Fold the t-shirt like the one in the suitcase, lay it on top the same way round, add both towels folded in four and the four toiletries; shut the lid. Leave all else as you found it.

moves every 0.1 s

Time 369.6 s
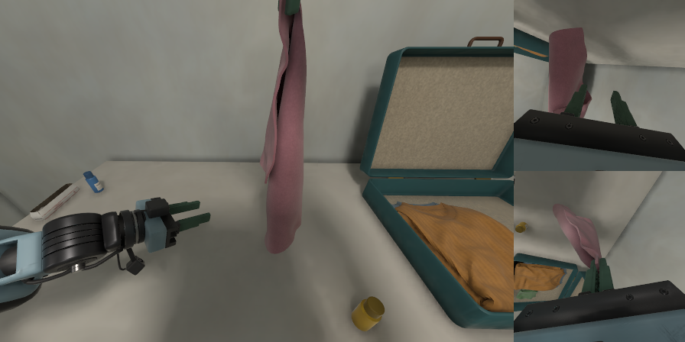C536 R511488330500590543432468566003e556489269 L468580320570535563433500574045e364563244 E500534

hold
hold
hold
hold
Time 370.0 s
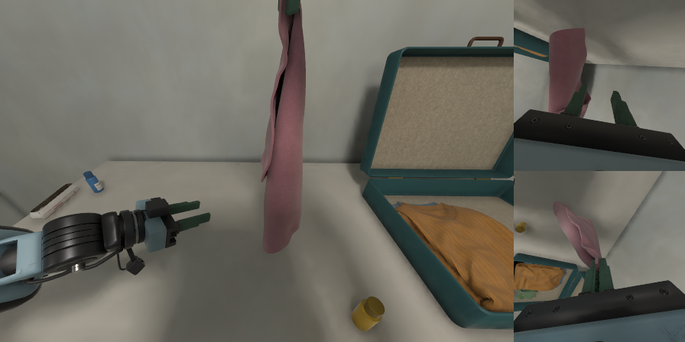C536 R511488330500590543432468566003e556489269 L468580320570535563433500574045e364563244 E500534

hold
hold
hold
hold
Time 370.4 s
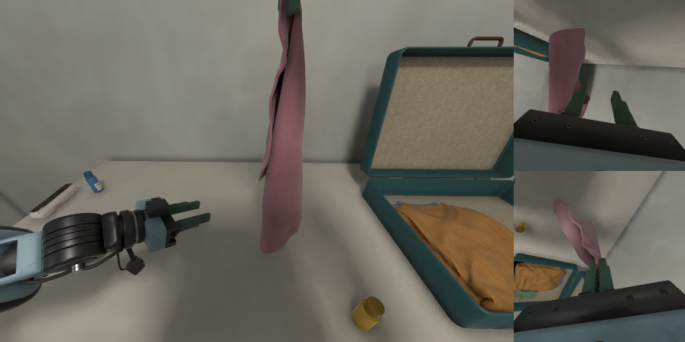C536 R511488330500590543432468566003e556489269 L468580320570535563433500574045e364563244 E500534

hold
hold
hold
hold
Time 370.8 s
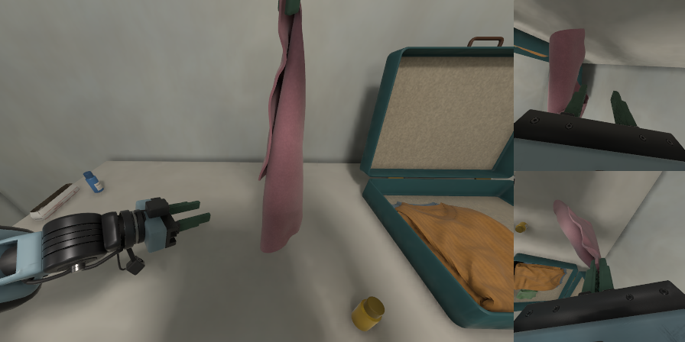C536 R511488330500590543432468566003e556489269 L468580320570535563433500574045e364563244 E500534

hold
hold
hold
hold
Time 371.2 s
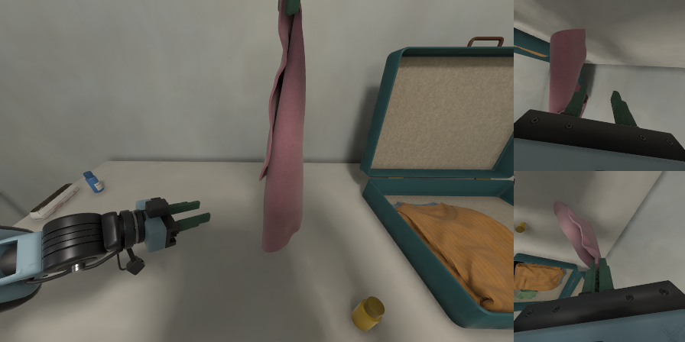C536 R511488330500590543432468566003e556489269 L468580320570535563433500574045e364563244 E500534

hold
hold
hold
hold
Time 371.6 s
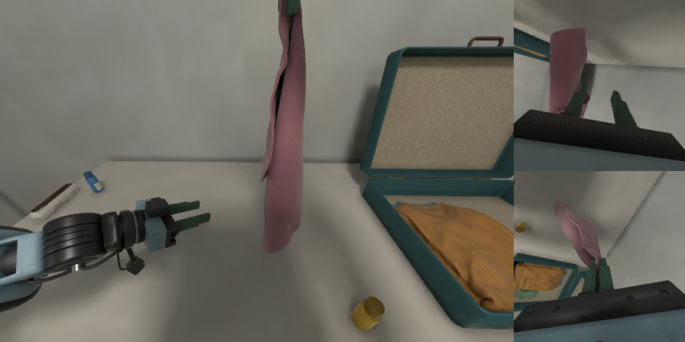C536 R511488330500590543432468566003e556489269 L468580320570535563433500574045e364563244 E500534

hold
hold
hold
hold
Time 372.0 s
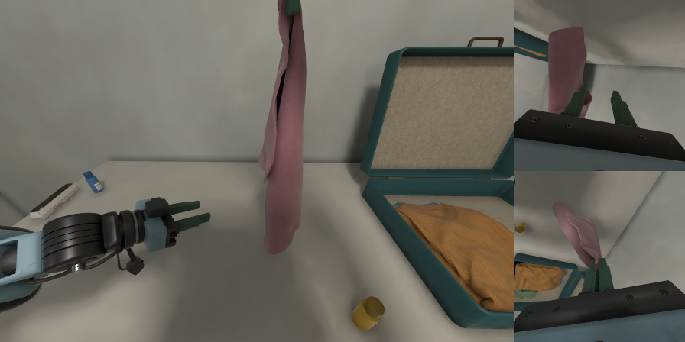C536 R511488330500590543432468566003e556489269 L468580320570535563433500574045e364563244 E500534

hold
hold
hold
hold
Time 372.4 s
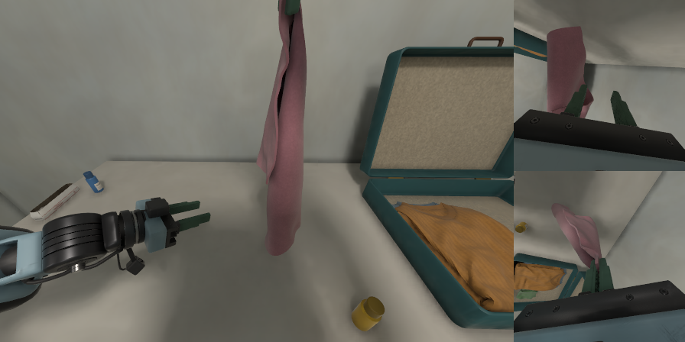C536 R511488330500590543432468566003e556489269 L468580320570535563433500574045e364563244 E500534

hold
hold
hold
hold
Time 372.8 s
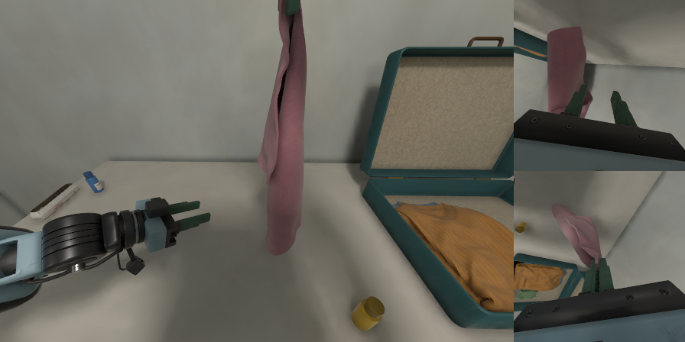C536 R511488330500590543432468566003e556489269 L468580320570535563433500574045e364563244 E500534

hold
hold
hold
hold
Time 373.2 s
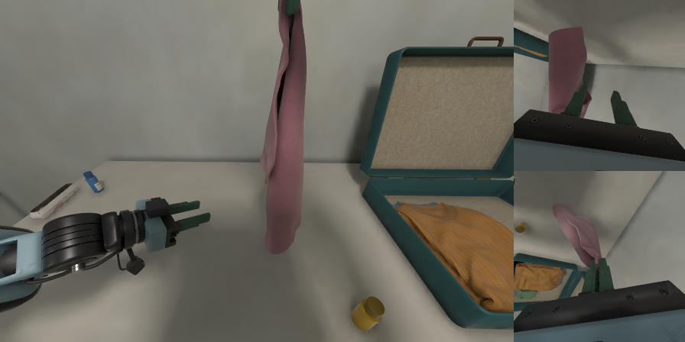C536 R511488330500590543432468566003e556489269 L468580320570535563433500574045e364563244 E500534

hold
hold
hold
hold
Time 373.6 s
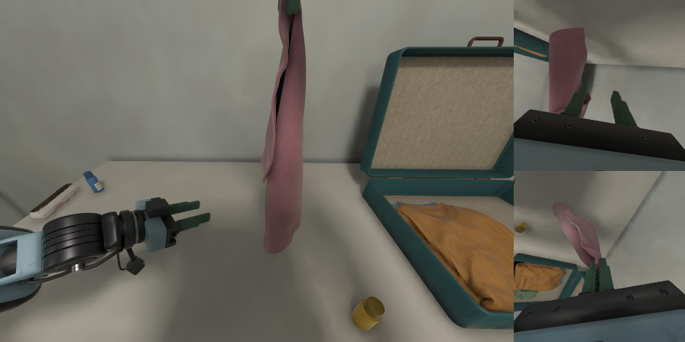C536 R511488330500590543432468566003e556489269 L468580320570535563433500574045e364563244 E500534

hold
hold
hold
hold
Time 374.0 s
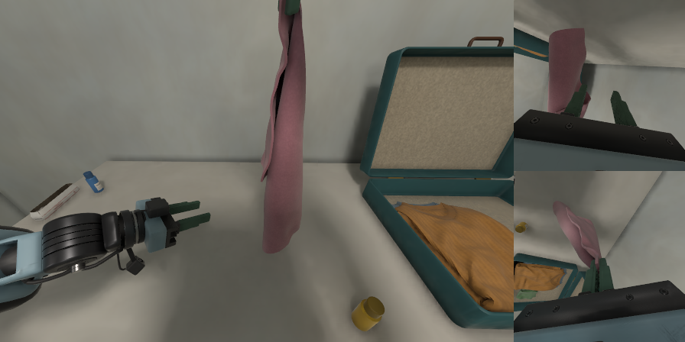C536 R511488330500590543432468566003e556489269 L468580320570535563433500574045e364563244 E500534

hold
hold
hold
hold
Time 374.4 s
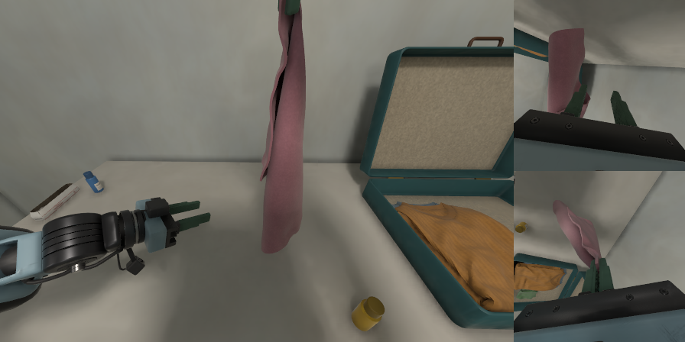C536 R511488330500590543432468566003e556489269 L468580320570535563433500574045e364563244 E500534

hold
hold
hold
hold
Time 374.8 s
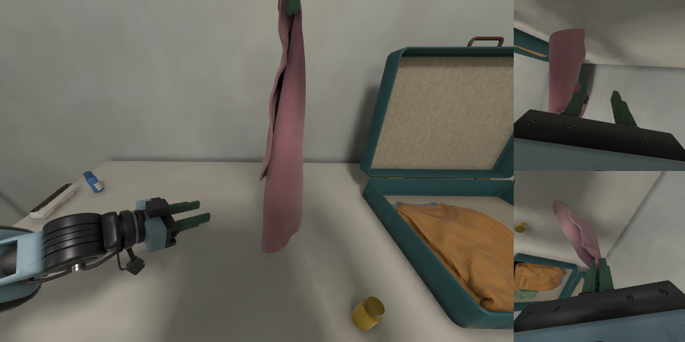C536 R511488330500590543432468566003e556489269 L468580320570535563433500574045e364563244 E500534

hold
hold
hold
hold
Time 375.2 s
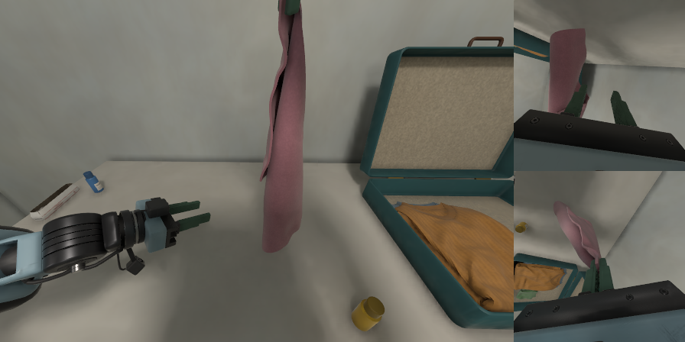C536 R511488330500590543432468566003e556489269 L468580320570535563433500574045e364563244 E500534

hold
hold
hold
hold
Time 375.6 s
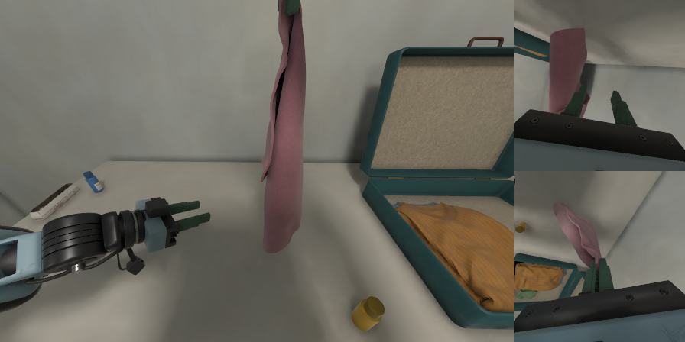C536 R511488330500590543432468566003e556489269 L468580320570535563433500574045e364563244 E500534

hold
hold
hold
hold
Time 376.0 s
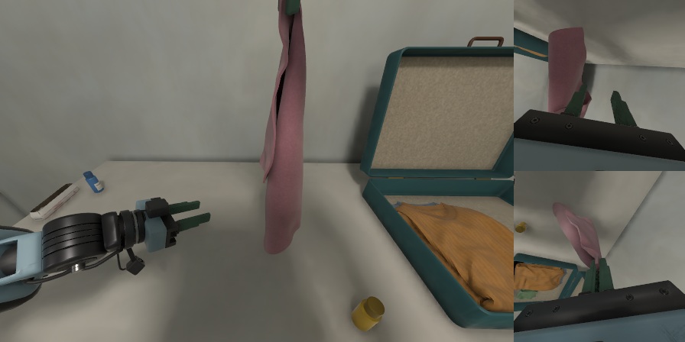C536 R511488330500590543432468566003e556489269 L468580320570535563433500574045e364563244 E500534

hold
hold
hold
hold
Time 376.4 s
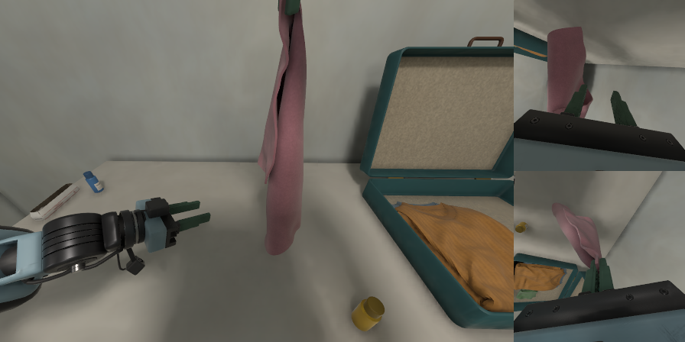C536 R511488330500590543432468566003e556489269 L468580320570535563433500574045e364563244 E500534

hold
hold
R500500501501501501500 L501498500
R500500501501502502500 L502496499
R500501502500503503500 L504494499
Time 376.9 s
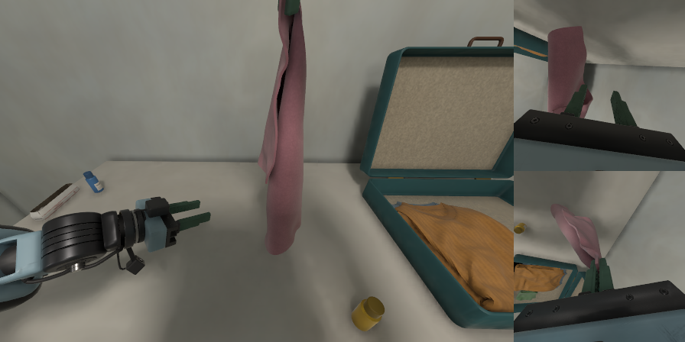C536 R511488330499590544433467567003e557489270 L468580320570535563433500574045e364563244 E500534

R500501502500504503500 L505492499501500499500
R500501503500504503500 L505492499
R500500503500504503500 L505492498
R500500502500504503500 L505491498
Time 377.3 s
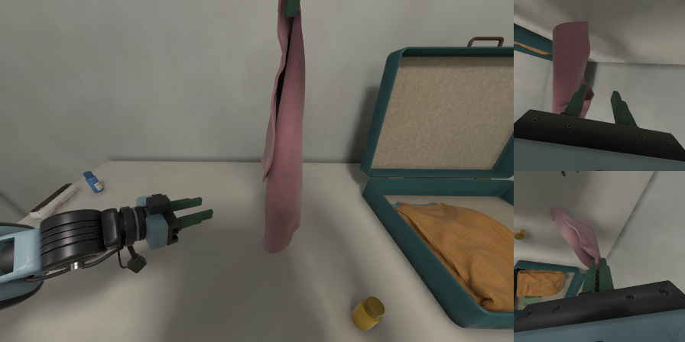C536 R511488332498590544439464570003e557490270 L470576319570534563433500574045e365564246 E500534

R500500502500504503500 L505491498501500499500
R500501503500504504500 L505492499
R500501503500504504500 L505492499
R500500503500504503500 L505492499
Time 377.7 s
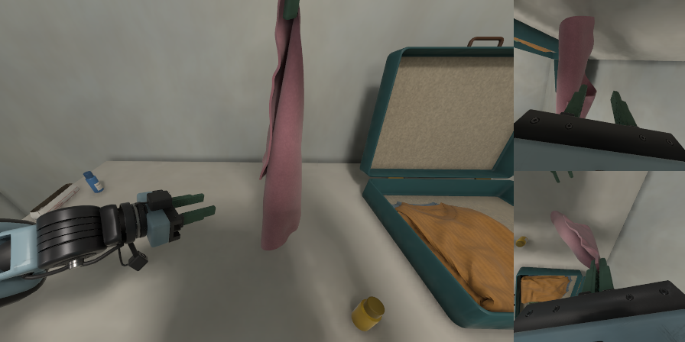C536 R511489333496590544445461574003e558490271 L472572319570533563433500574045e366564247 E500534

R500500502500504503500 L505492498501501499500
R500500502501504503500 L505491498
R500501502501504503500 L505491498
R500501503500504503500 L505491499
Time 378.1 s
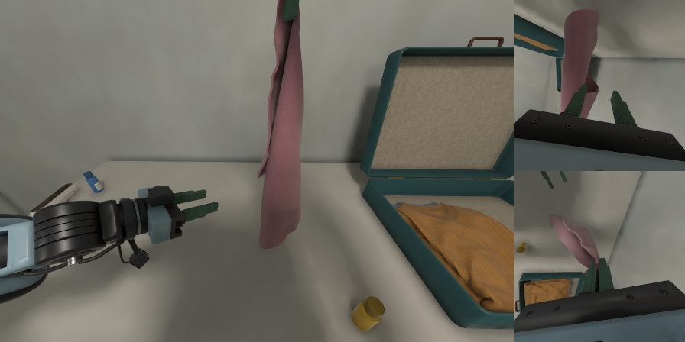C536 R511489334494589545451458576003e559491271 L474569318571531563434500575045e367563249 E500534

R500500503500504504500 L504492499501500499500
R500500503500504504500 L505492498
R500501502500504503500 L505492498500500499497
R500501502500504503500 L505491499
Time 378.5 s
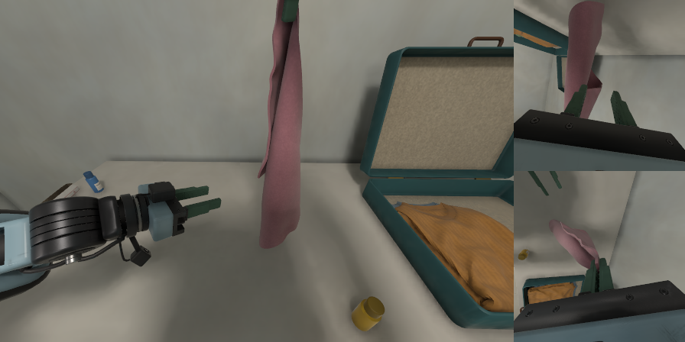C536 R511489335492589545457456579003e559491272 L476565317571530563434500575042e368563251 E500534

R500501503500504503500 L505491499501500499500
R500500503500504503500 L505492498
R500500503500504503500 L505492498
R500500502500504504500 L505491499501500499500e502495505
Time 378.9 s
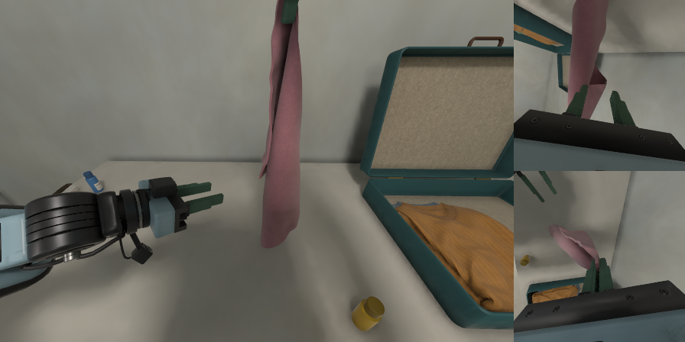C536 R511489336491589545463455581003e559492272 L478562317572529563434500575042e369563253 E500534

R500501503500504504500 L505492499e502496505
R500501503501504503500 L505492499
R500500503500504503500 L504492498
R501500502500504503500 L505491498501500499500
